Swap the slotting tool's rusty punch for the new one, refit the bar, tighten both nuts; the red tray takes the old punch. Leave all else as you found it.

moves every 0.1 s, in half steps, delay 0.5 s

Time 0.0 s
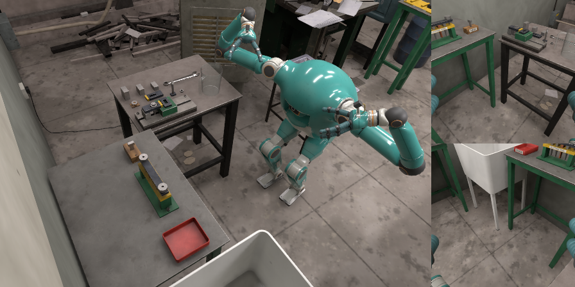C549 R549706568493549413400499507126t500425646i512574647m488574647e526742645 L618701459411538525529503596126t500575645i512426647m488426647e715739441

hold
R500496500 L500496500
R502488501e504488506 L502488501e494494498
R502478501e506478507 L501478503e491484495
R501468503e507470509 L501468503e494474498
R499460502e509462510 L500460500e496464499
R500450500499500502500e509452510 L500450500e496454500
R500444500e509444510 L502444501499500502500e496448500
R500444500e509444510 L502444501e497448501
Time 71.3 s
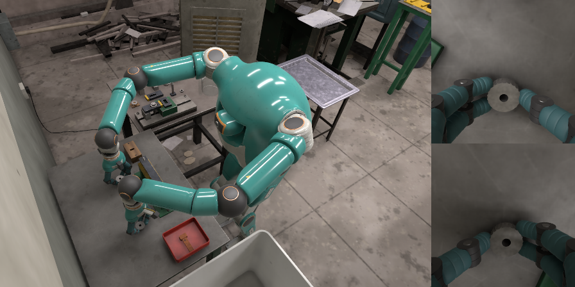C549 R423755423500600502560498580023t500482645i512521646m488521646e435689496 L450755375500600501463501407023t500522645i512482646m488482646e524691362

R501404498t500521491i500484494m500482494e502446501 L502400501
R504404500t500522490i500483493m500481493e504450500 L506402507
R512412502e506456502 L512412513
R528432506i500483494e502466507 L521434525
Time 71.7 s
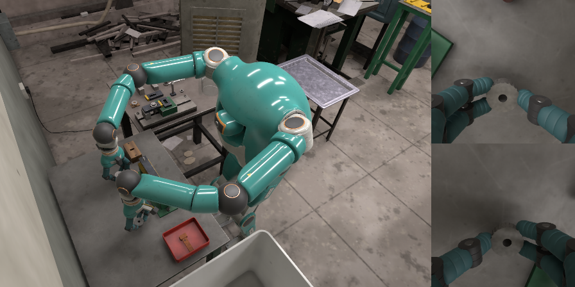C549 R423744423500600502560499580022t500482645i512521646m488522646e434684496 L450744375500600501463500407021t500521644i512482646m488482646e524685362

R543454510e499476515 L531460537500498500500
R556476515e497486520 L543482550
R568484517498500499500 L550490559
R576498520 L555502565
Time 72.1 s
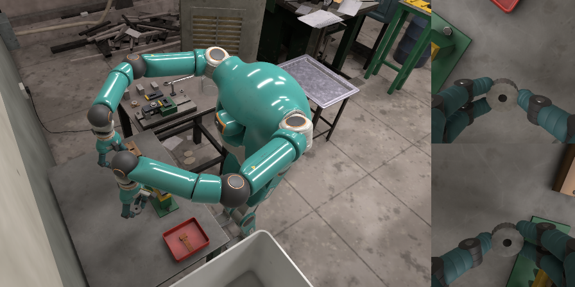C549 R425722423500600502560499580022t500482645i512520646m488521646e435673496 L452721377500600500463500407021t500521644i512482646m488482646e524675362

R573504521 L553504565
R552512515 L538510546
R529518507 L522518526
R512524502 L509526510
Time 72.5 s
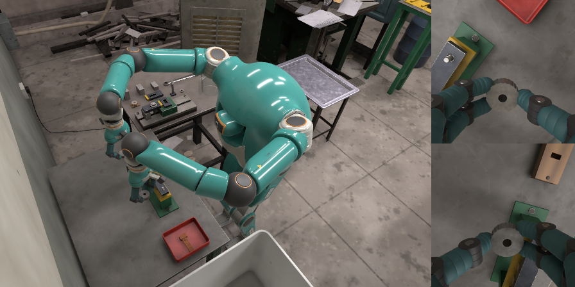C549 R436717426499600501560499580022t500482645i512520646m488521646e434669500 L460717387499600500463500407021t500521644i512482646m488482646e528672358

R504522501 L503524503
R502514501 L501514503503502499500
hold
L500500500500500500500
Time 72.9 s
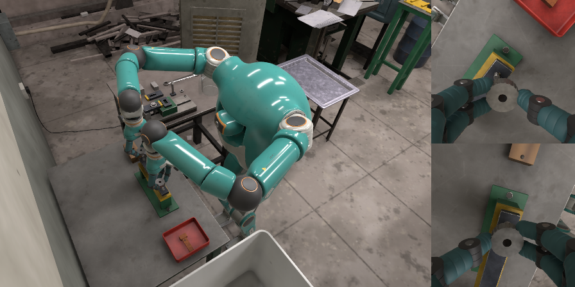C549 R448720430500600501560499580022t500482645i512520646m488521646e433670502 L469719397499600500463499407021t500521644i512482646m488482646e531673357

hold
hold
hold
R496506499 L500504500
